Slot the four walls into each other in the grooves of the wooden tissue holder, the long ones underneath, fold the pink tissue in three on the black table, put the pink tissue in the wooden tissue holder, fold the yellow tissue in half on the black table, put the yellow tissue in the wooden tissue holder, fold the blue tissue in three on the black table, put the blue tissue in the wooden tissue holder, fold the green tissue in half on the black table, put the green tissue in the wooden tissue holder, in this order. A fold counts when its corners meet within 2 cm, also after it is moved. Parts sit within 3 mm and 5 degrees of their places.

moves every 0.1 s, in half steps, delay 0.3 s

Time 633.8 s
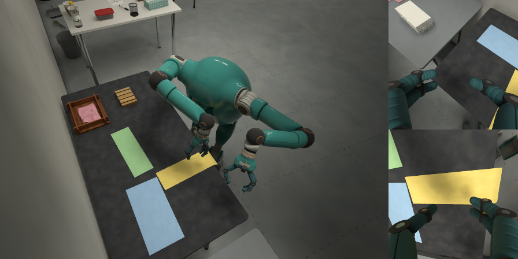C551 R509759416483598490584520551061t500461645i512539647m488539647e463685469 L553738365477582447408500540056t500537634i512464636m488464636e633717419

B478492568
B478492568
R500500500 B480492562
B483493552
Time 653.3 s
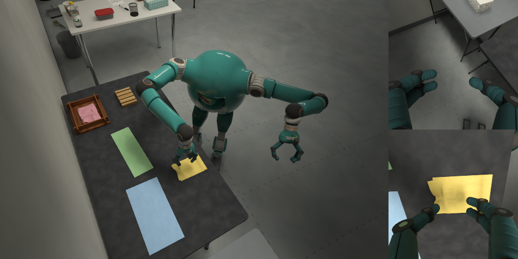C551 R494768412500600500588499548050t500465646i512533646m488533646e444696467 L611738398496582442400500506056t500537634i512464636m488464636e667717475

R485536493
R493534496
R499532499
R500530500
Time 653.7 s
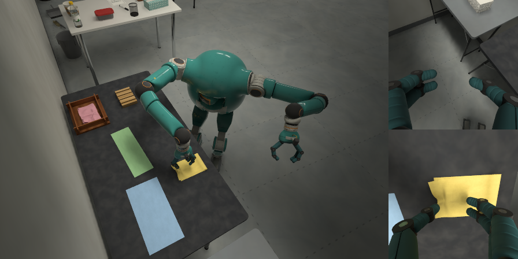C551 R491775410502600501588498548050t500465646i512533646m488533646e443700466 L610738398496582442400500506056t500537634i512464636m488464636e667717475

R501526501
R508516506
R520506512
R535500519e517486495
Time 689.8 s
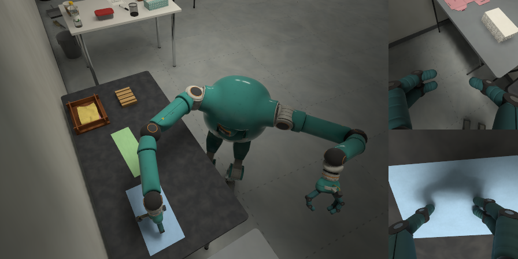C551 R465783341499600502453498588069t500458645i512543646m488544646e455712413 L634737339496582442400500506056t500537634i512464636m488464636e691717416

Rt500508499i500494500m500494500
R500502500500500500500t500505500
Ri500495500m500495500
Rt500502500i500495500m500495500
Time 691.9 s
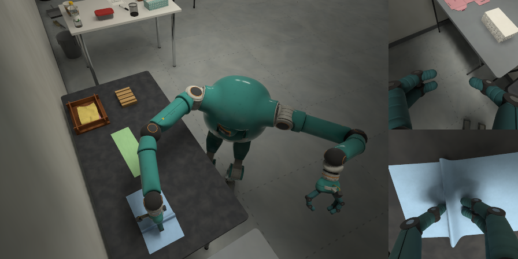C551 R465783341499600502452498588024t500480645i512520646m488522646e455712413 L634738339496582442400500506056t500537634i512464636m488464636e691717416

R500496500t500504500i500496500m500496500
Rt500504500i500496500
R500496500t500504500i500496500m500496500
R499482501t500504500i500496500m500496500
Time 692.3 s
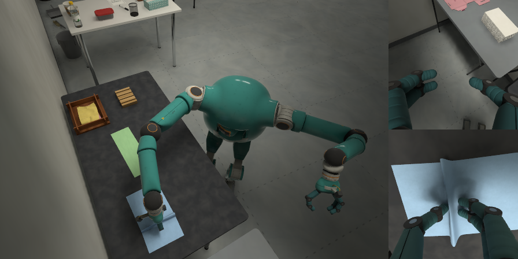C551 R465782341499600502452498588014t500484645i512516646m488515646e455711413 L634737339496582442400500506056t500537634i512464636m488464636e691717416

R497464506t500504500i500496500m500496500
R496452510499500499500t500504500i500496500m500496500e488466514
R493450513497500497500t500504500i500496500m500496500
R487452521492500494500t500504500i500496500m500496500
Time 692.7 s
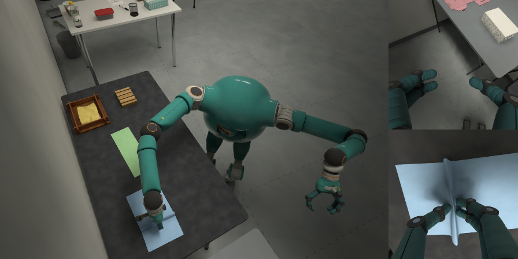C551 R465779341499600502452498588005t500489645i512511646m488510646e455709414 L634738339496582442400500506056t500537634i512464636m488464636e691717416

R482460531486500491500t500504500i500496500m500496500
R478464538479500490500t500504500i500496500m500496500
R479468542476500487500t500502499i500499499m500499499
R479474539479500487500t500506497i500495498m500495498
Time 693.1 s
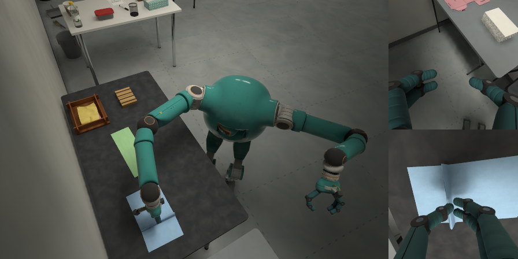C551 R463769344502600497452503588000t500494645i512507646m488506646e447703422 L634738339496582443400500506056t500537634i512464636m488464636e691717416

R484478532483500491500t500502499i500498499m500498499
R490488518492500494500t500503499i500497499m500497499
R497496506497500497500
hold
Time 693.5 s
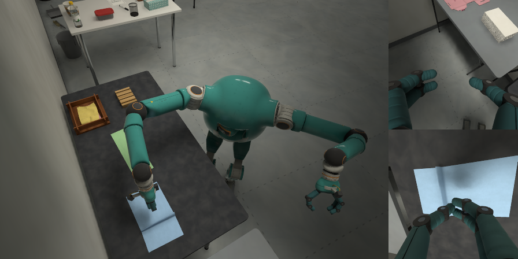C551 R459762352510598481453521586000t500496645i512505646m488505646e435700438 L634737339496582442400500507056t500537634i512464636m488464636e691717416

Ri500498500
hold
Rt500502499
R500500500
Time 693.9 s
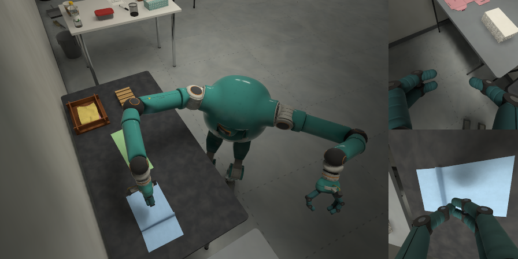C551 R458761354512597479454524585000t500496645i512505647m488505646e434700439 L634738339496582442400500506056t500537634i512464636m488464636e691717416

Rm500498499
Ri500499499
hold
hold
Ri500498499
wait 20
R504506493504500501500
R510512482507498504500t500497500i500503500m500503500
R515518472511498506500t500486501i500513501m500513501
R518522466514498509500t500480500i500518500m500521500
R519524465515498510500t500480500i500519500m500519500
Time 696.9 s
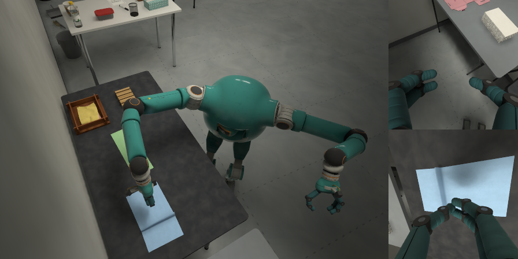C551 R458762353511598481453522586000t500495645i512505646m488505646e436701436 L634737339496582442400500506056t500537634i512464636m488464636e691717416

R519526465515498510500
R519526465515500507500t500494500
R518526466514500509500
R515526475510498507500
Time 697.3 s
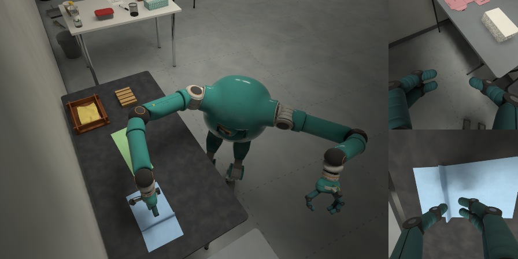C551 R462767346505599491451510587030t500475646i512523646m488523646e446703423 L634738339496582442400500506056t500537634i512464636m488464636e691717416

R509528483507498504500
R502530493
R500530497501500501500
R500526500
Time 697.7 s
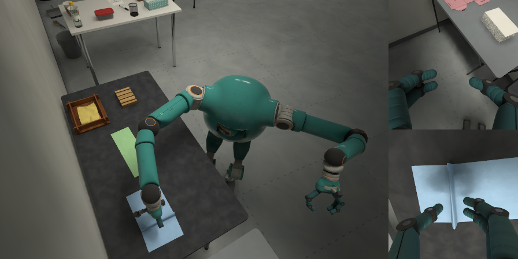C551 R465772340500600500450500586038t500472646i512527646m488527646e456707413 L634738339496582442400500506056t500537634i512464636m488464636e691717416

R501524499
R500522500
R500518500
R500514500
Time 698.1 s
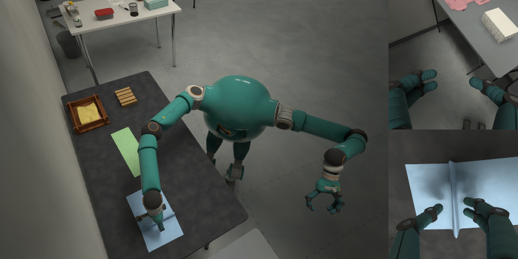C551 R465778340499600502450498586038t500472646i512527646m488527646e457710412 L634738339496582442400500506056t500537634i512464636m488464636e691717416

R500512500t500501500
Rt500504499i500497500m500497500
R500502500t500504500
Rt500503499i500498500m500498500
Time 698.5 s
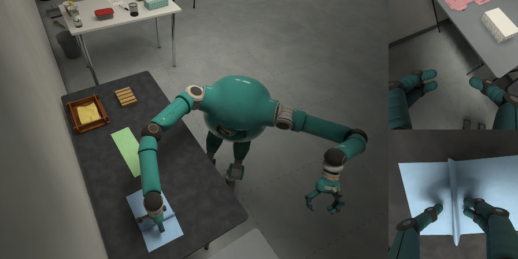C551 R465782340499600502450498586038t500472646i512527646m488527646e456712412 L634738339496582442400500506056t500537634i512464636m488464636e691717416

Rt500507498i500494499m500495499
Rt500512496i500491498m500491498
Rt500512497i500490498m500490498
Rt500509498i500492498m500492498
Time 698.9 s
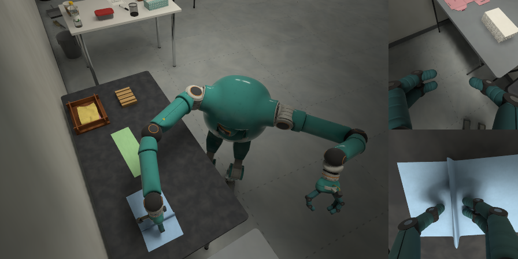C551 R465783340499600502450498586032t500476645i512525646m488524646e456712412 L634738339496582442400500506056t500537634i512464636m488464636e691717416

R500498500t500498503i500499502m500499502
R500496500t500497504i500500502m500500502
Rt500498503i500499502m500500502
R500496500t500502501i500496500m500496500
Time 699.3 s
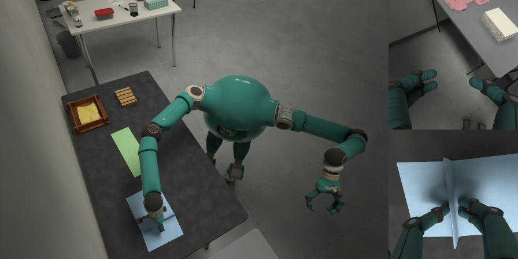C551 R466783340499600502450498586009t500488642i512515644m488515644e456712412 L634738339496582442400500506056t500537634i512464636m488464636e691717416

Rt500503499i500498499m500498499
R500498500t500507497i500495498m500495498
R500498500501502501500t500504500i500496500m500496500
Ri500498501m500498501
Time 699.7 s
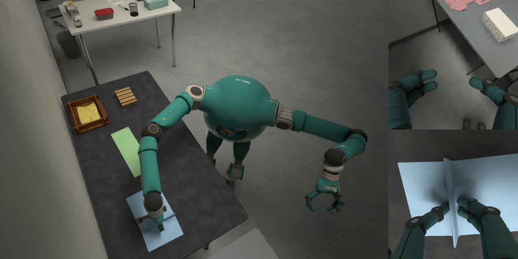C551 R465782340499600502450498586011t500486645i512514646m488514646e456712412 L634738339496582442400500506056t500537634i512464636m488464636e691717416

R500500500500500500500t500501502i500498502m500498502
Rt500503501i500496501m500497501
Rt500504500i500495500m500495500
Rt500505500i500494500m500494500
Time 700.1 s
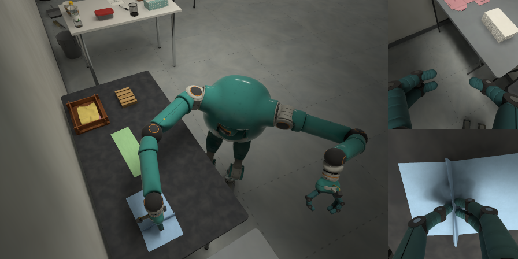C551 R465782340499600502451497587003t500490645i512510646m488511646e457711412 L634738339496582442400500506056t500537634i512464636m488464636e691717416

Rt500505500i500494500m500494500
Rt500505500i500494500m500494500
Rt500504498i500495498m500496498
R500496500t500511495i500491496m500491496
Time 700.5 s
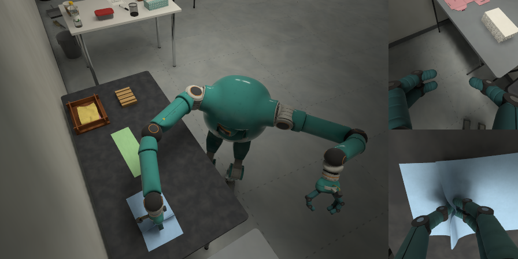C551 R465782340499600502450498587000t500493646i512507648m488506647e457712412 L634738339496582442400500506056t500537634i512464636m488464636e691717416

R497480503500498500500t500516492i500487493m500488494
R497462506t500517492i500486493m500487494
R496450510499498499500
R494448514496498499500
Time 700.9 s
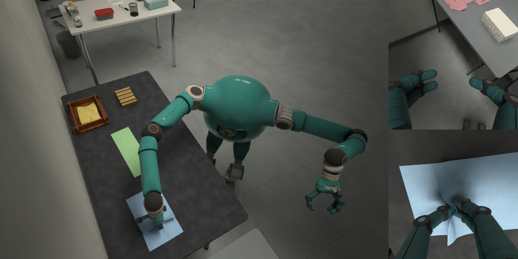C551 R465780340499600502450498586000t500494647i512505648m488505648e456711412 L634738339496582442400500506056t500537634i512464636m488464636e691717416

R485454522489498494500
R481458529485498490500
R475464538482500487500e436474572
R475468541479500487500
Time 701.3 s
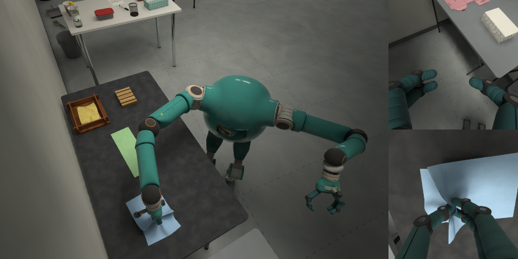C551 R464770343501600498448502586000t500494647i512505648m488505648e451705418 L634738339496582442400500506056t500537634i512464636m488464636e691717416

R479474539480500488500
R484478529485500490500
R490490515490500493500
hold
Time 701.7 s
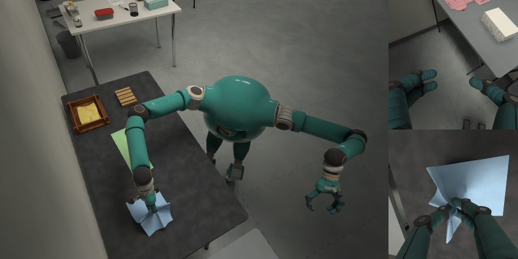C551 R459763350509598483449519584000t500494647i512505648m488505648e438701434 L634737339496582442400500506056t500537634i512464636m488464636e691717416

R500500500
hold
hold
hold
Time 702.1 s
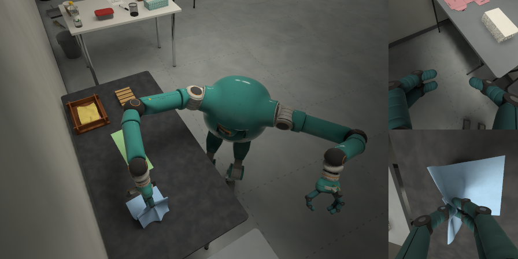C551 R458761352513597479450525583000t500494646i512505648m488505648e435701438 L634738339496582442400500506056t500537634i512464636m488464636e691717416

hold
hold
hold
hold
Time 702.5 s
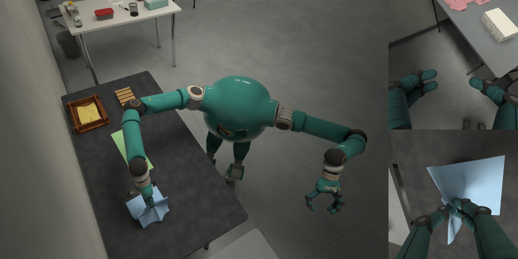C551 R458761352513597479450524583000t500494646i512505648m488505648e435701438 L634738339496582442400500506056t500537634i512464636m488464636e691717416

R499500501
R493504510494500497500
R486508520487500493500
R474510531479498487500
R468514539473498484500
R465520542472498483500
R470524540472498483500
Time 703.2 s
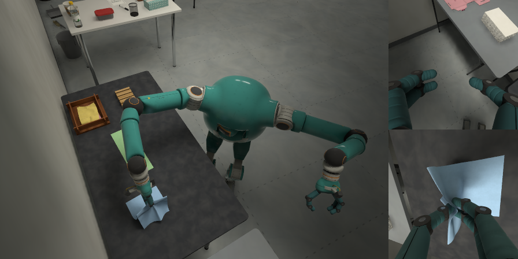C551 R456762355516595473451531581000t500494646i512505648m488505648e430702447 L634738339496582442400500506056t500537634i512464636m488464636e691717416

R472530538475500485500
R473534535479500487500
R475540532480500488500
R477542528482500490500
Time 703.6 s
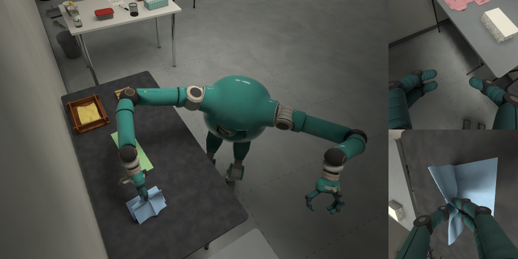C551 R449766363528585455455553572000t500494646i512505648m488505648e424704465 L634738339496582442400500507056t500537634i512464636m488464636e691717416

R481540524486500491500
R487534518489500494500
R493522510493500496500
hold
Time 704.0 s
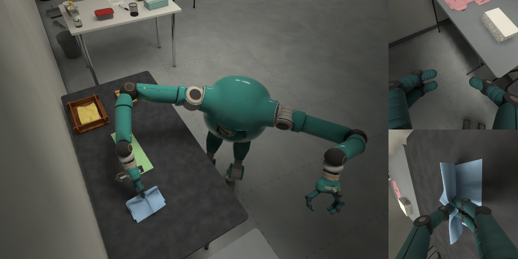C551 R445775369535575444461566564000t500494646i512505648m488505648e423706474 L634737339496582442400500506056t500537634i512464636m488464636e691717416

hold
hold
hold
hold
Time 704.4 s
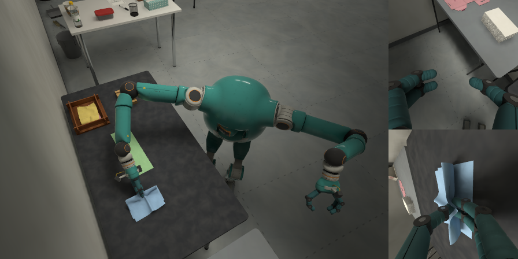C551 R444778371537571441463570561000t500494646i512505648m488505648e423706475 L634738339496582442400500506056t500537634i512464636m488464636e691717416

hold
R501502507
R503502514499500501500
R501502518
R501502518
hold
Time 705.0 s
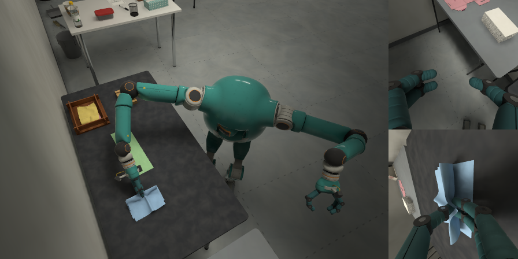C551 R444778373537571440462570561000t500494646i512505648m488505648e423706476 L634738339496582442400500506056t500537634i512464636m488464636e691717416

hold
hold
hold
hold
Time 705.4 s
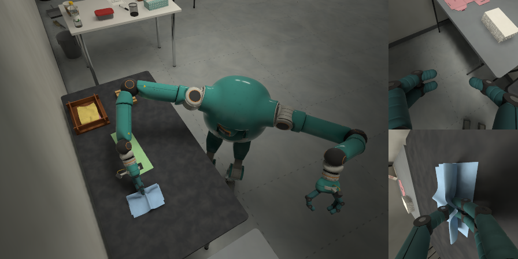C551 R444779375537571440462570561000t500494646i512505648m488505648e423705478 L634738339496582442400500506056t500537634i512464636m488464636e691717416

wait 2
R504482496506500503500
R509464492514502506500
R510450487520504509500
R510446482522504512500
R516448471524504513500
R522456462525504515500e508494431
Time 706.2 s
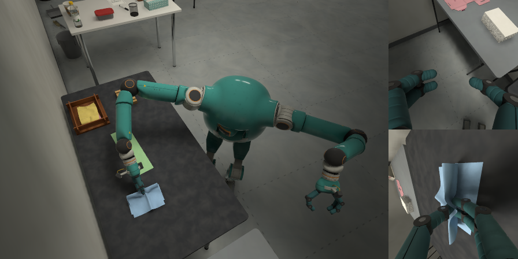C551 R445774374534576445461565565000t500494646i512505648m488505648e423704477 L634738339496582442400500506056t500537634i512464636m488464636e691717416

R526466455525506515500e514492417
R529474450524506513500
R529486447525506512500
R529496447522504512500
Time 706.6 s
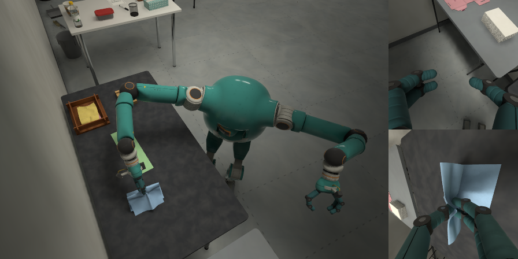C551 R448764367523588458457548576000t500494646i512505648m488505648e425703463 L634738339496582442400500506056t500537634i512464636m488464636e691717416

R526510455518502510500
R520520466513502507500
R509516480507502504500
R502506493
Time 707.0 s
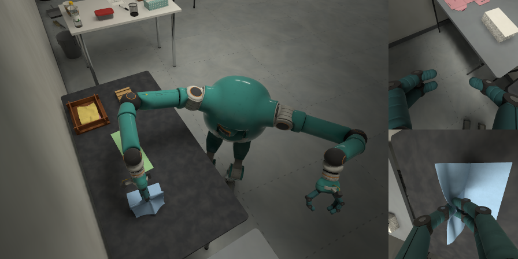C551 R454761357514595473456530585000t500494647i512505648m488505648e431703444 L634738339496582442400500506056t500537634i512464636m488464636e691717416

hold
hold
hold
hold
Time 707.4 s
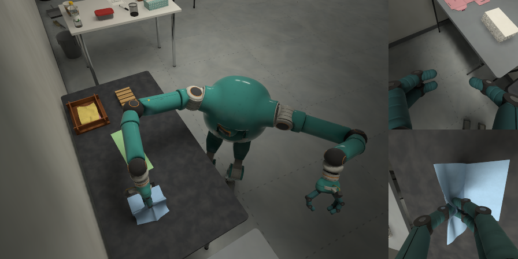C551 R456764353511597478456525586000t500494647i512505648m488505648e433704440 L634738339496582442400500506056t500537634i512464636m488464636e691717416

hold
R496506510493500496500
R488510522483500491500
R480516534473498487500
R475522541468498484500
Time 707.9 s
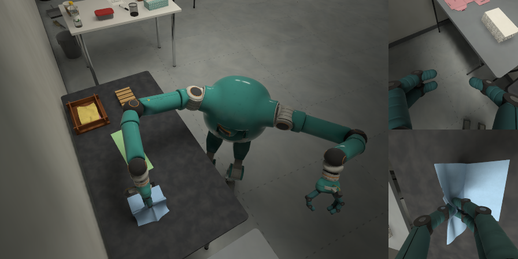C551 R455765354512596476456527586000t500494647i512505648m488505648e432704441 L634738339496582442400500506056t500537634i512464636m488464636e691717416

R474528545466500482500
R475532546469500482500
R475534546471500484500
R477536542473500487500
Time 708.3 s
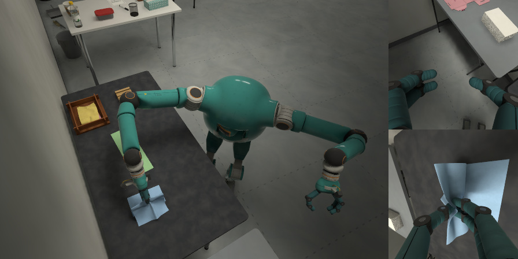C551 R451769362522587456460549577000t500494646i512505648m488505648e425706460 L634738339496582442400500507056t500537634i512464636m488464636e691718416

R478534538479500490500
R482530531485500493500
R490520518
R496508507
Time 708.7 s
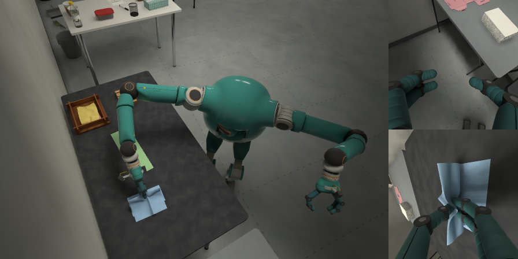C551 R447776371531574441466567566000t500494646i512505648m488505648e423706475 L634737339496582442400500506056t500537634i512464636m488464636e691718416

hold
R500500500500500500500
hold
hold
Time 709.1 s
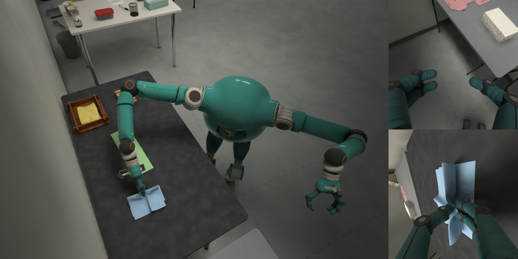C551 R445778373532572438467570564000t500494646i512505648m488505648e423706478 L634738339496582442400500506056t500537634i512464636m488464636e691717416

hold
Rt500515492i500486494
Rt500507495i500494496m500495496
Rt500493498i500507498m500507498
Rt500485499i500514499m500515499
Rt500483500i500516499m500516500
Rt500489501i500511501m500511501
Ri500505500
R499498501t500496500i500504500m500504500
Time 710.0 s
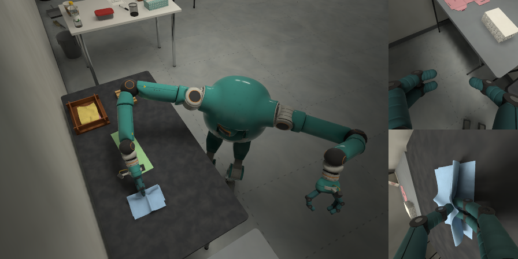C551 R445778373532572438467570564010t500486645i512513646m488513646e423706478 L634738339496582442400500506056t500537634i512464636m488464636e691717416

R493492513t500495500i500505500m500505500
R485482525t500496500i500504500m500504500
R482474534501500501500t500490500i500511500m500511500
R487468529507500504500t500483500i500518500m500518500
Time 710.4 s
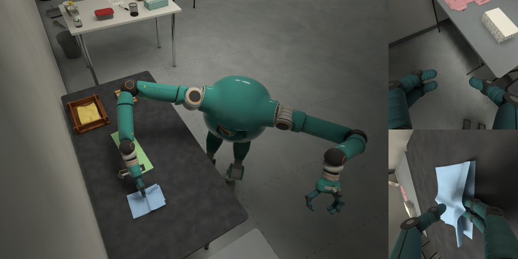C551 R445778373532572438467570564028t500477645i512522646m488522646e423705479 L634738339496582442400500506056t500537634i512464636m488464636e691717416

R498462513520498509500t500476500i500524500m500524500
R509460492529500513500i500519500m500519500
R513460476539508515500
R515462472545518515500
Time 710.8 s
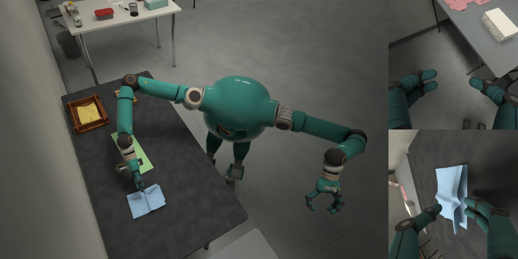C551 R442772379531575441466567566055t500463646i512535647m488535647e424702484 L634737339496582442400500506056t500537634i512464636m488464636e691717416

R513478476538538505500e504502427
R512496483527558496500e507496446
R512504486521566493500e506500455
R513506488521566493500e506506455
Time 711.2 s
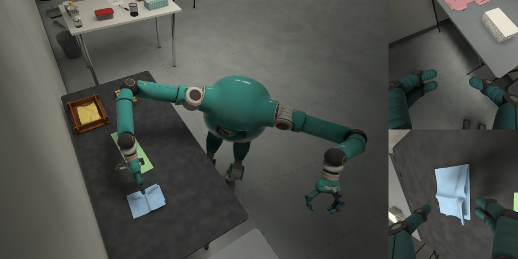C551 R444764375518591462467541585084t500449646i512550647m488550647e424703470 L634738339496582442400500506056t500537634i512464636m488464636e691717416

R513506485520568492500
R512506483520568492500
R510506485521568490500
R510506485521566490500
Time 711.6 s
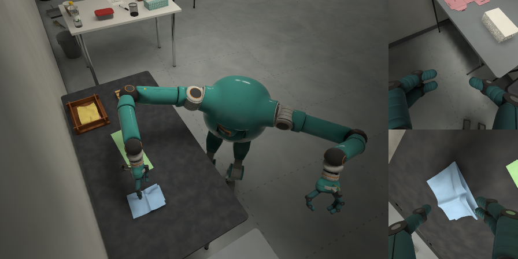C551 R446765372505596473512527596084t500449646i512550647m488550647e425704460 L634737339496582442400500506056t500537634i512464636m488464636e691717416

R510506485520566492500
R510506485519564493500
R509504486517556495500
R507504490514548495500e518498464
